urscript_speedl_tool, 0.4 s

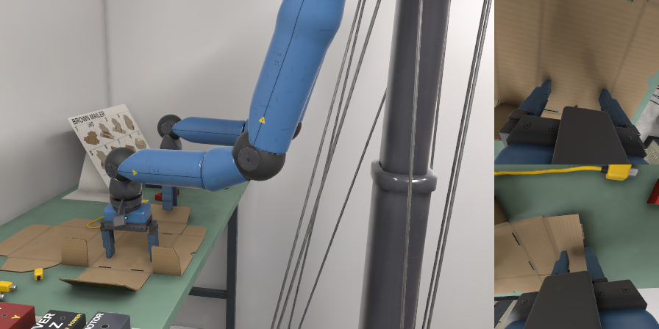R -213 437 1246, -1 100 -7, 15 7 99, 33. L -255 462 967, 2 99 15, 99 0 -11, 94. Base. Camera 478, 1 24 97, 100 -3 0

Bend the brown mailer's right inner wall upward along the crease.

speedl(in_tool([0.000, -0.106, -0.071, 0.00, 0.00, 0.00]), a=5) # right
rq_move(177) # right
speedl(in_tool([0.000, 0.000, 0.000, 0.00, 0.00, 0.00]), a=5) # left
rq_move(1) # left
set_base([0.000, 0.000, 0.000])
